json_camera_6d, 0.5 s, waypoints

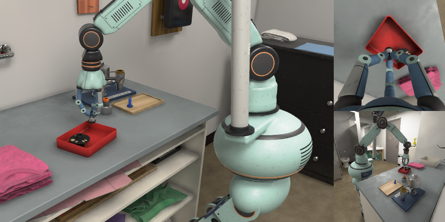R -250 3 1233, -6 92 39, -25 36 -90, 5, tips 0 -10 146, 9 5 146, -9 6 146. Base. Camera 607, 7 -92 -39
{"arm": {"position": [-0.250, 0.003, 1.233], "rotation": [0.967, 0.153, -0.206, -0.249, 0.361, -0.899], "gripper": 0.005, "thumb": [0.000, -0.010, 0.146], "index": [0.009, 0.005, 0.146], "middle": [-0.009, 0.006, 0.146]}, "base": [0.000, 0.000, 0.000]}

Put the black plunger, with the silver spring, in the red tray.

{"arm": {"position": [-0.250, 0.017, 1.242], "rotation": [0.967, 0.154, -0.205, -0.248, 0.356, -0.901], "gripper": 0.007, "thumb": [0.000, 0.004, 0.138], "index": [-0.014, -0.005, 0.130], "middle": [0.010, -0.009, 0.131]}, "base": [0.000, 0.000, 0.000]}
